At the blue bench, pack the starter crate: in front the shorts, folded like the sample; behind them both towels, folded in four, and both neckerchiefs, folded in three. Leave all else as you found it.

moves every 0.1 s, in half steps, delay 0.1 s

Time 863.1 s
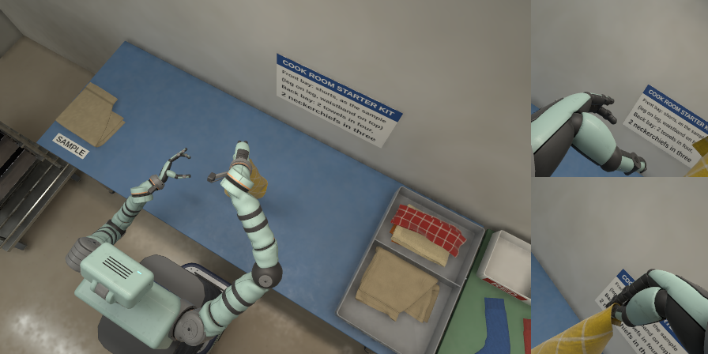C570 R472780373492594533522469593000t513539604i519544606m504536603e493788280 L416841386599508507506517402076t512498604i520394595m503423605e329897336

hold
hold
hold
hold
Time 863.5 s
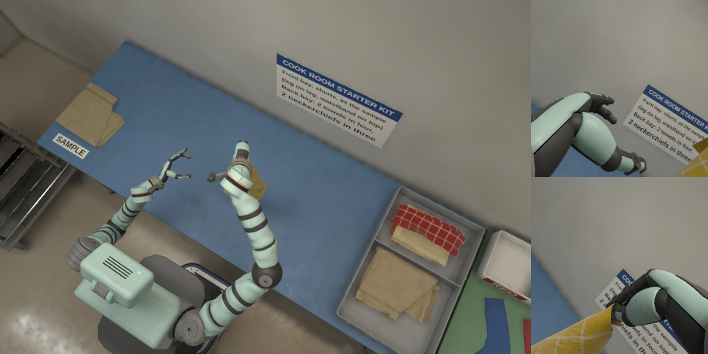C570 R472780373492594533522469593000t513539604i519544606m504536603e493788280 L416841386599508507506517402076t512498604i520394595m503423605e329897336

hold
hold
hold
hold
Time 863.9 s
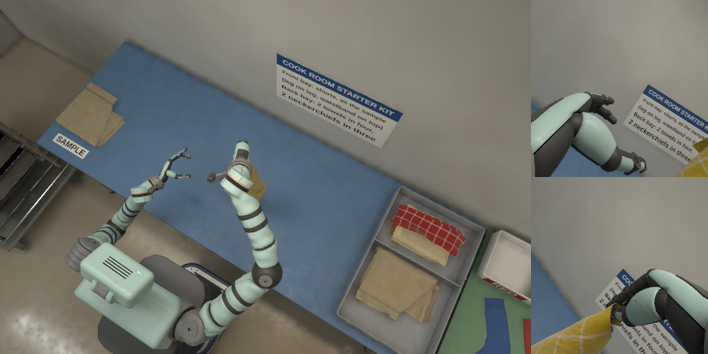C570 R472780373492594533522469593000t513539604i519544606m504536603e493788280 L416841386599508507506517402076t512498604i520394595m503423605e329897336

hold
hold
hold
hold
